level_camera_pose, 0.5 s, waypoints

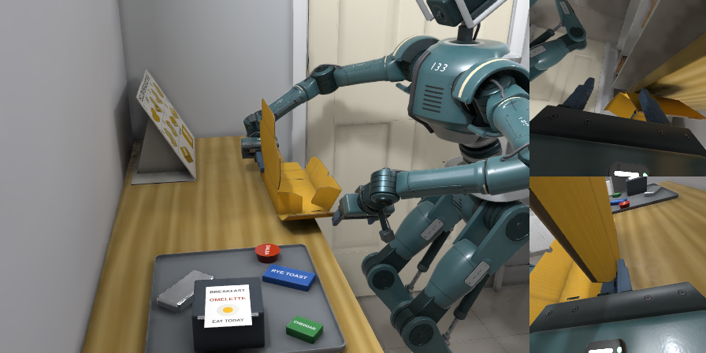R -9 571 1479, 15 34 -93, -99 -1 -16, 2. L 206 592 1177, -18 70 69, -98 -7 -19, 79. Base. Camera 1425, -1 38 93, 100 1 0
R498643620515534407401499484002 L552648544482570569402493481079 B500500500

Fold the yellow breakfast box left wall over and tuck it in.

R498644620514534407401499485000 L546636560457579545410468471079
